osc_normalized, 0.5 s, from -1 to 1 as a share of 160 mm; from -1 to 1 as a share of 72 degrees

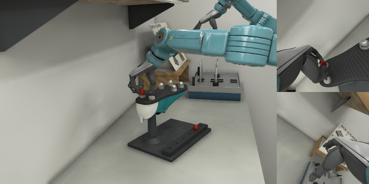R 532 -195 354, 0 0 -100, 100 0 0, 96, tips 15 -12 123, 21 106 124, 4 106 125. L 622 340 196, 0 0 -100, -99 -11 0, 6, tips 17 -32 106, 18 -61 108, 7 -44 64. Base. Camera 197 1125 470, 47 -84 -28, -88 -48 -5

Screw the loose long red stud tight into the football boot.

[0.000, 0.000, 0.000, 0.000, 0.000, 0.000, -1.00, 0.000, 0.000, 0.000, 0.000, 0.000, 0.000, 0.000, 0.000, 0.000, 0.015, -0.006, 0.006, 0.003, 0.002, -0.694, 0.91, -0.005, 0.018, 0.012, -0.005, -0.028, 0.010, 0.000, -0.006, -0.004, 0.000, 0.000, 0.000]
